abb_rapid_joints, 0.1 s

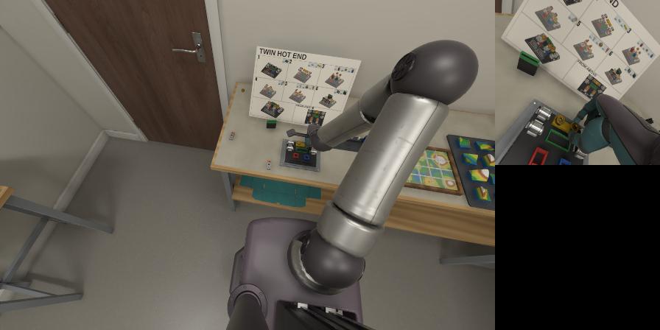R joints 18 48 16 117 21 -26 -27, 541 -24 43, 5 -1 -100, 99 -11 5, 7, tips 16 32 124, 15 63 126, 6 44 74, -10 40 65, -21 40 59. Torso joints 774. Base. Camera 6 162 791, 46 7 -88, 14 -99 0
MoveAbsJ [17.6,48.0,15.7,116.6,20.7,-25.7,-26.8], vmax, fine, tool0;
g_MoveTo 6.7;
Set_thumb [15.9,31.6,124.2];
Set_index [15.1,62.7,126.0];
Set_middle [6.2,43.9,73.9];
Set_ring [-10.0,40.3,65.5];
Set_little [-20.9,39.8,59.2];
Set_torso [774.3];
Set_base [0.0,0.0,0.0];

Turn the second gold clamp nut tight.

g_MoveTo 11.3;
Set_thumb [10.9,29.0,124.2];
Set_index [19.6,64.7,126.0];
Set_middle [6.1,43.8,73.8];
Set_ring [-10.1,40.3,64.6];
Set_little [-20.6,39.8,59.4];
Set_base [0.1,-0.2,0.0];
